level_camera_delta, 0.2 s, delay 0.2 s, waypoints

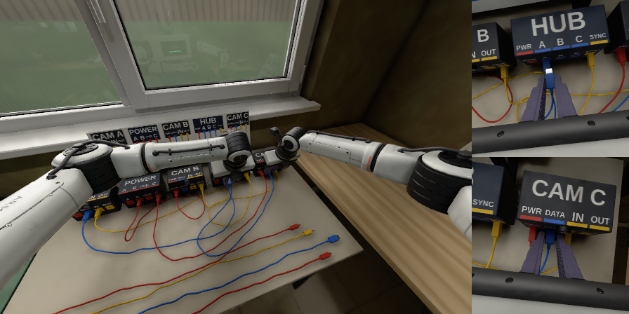R 153 512 502, -12 92 37, 95 0 31, 23. L -27 472 408, -12 92 37, 95 0 31, 17. Base. Camera 562, 0 65 76, 100 0 0

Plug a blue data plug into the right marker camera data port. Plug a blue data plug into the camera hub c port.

R520470490500500500500 L500500500500500500483 B500500500
